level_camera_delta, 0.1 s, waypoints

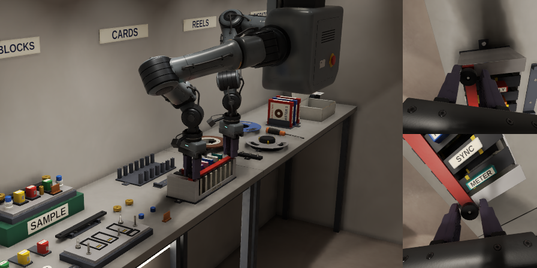R 123 670 2048, 0 100 0, -57 0 82, 34. L -23 670 1807, 0 100 0, -66 0 75, 34. Base. Camera 1626, 0 28 96, 100 -1 0

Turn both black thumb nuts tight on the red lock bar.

R500501500500499500466 L500500500500499500466 B500500500
